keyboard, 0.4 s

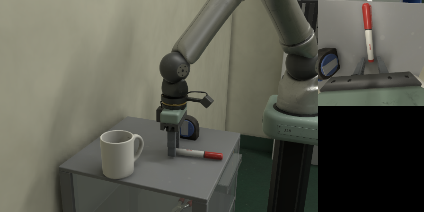R 40 440 909, 0 100 0, -26 0 -97, 34. Camera 456, 0 33 94, 100 0 0

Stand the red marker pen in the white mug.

> f1 x20
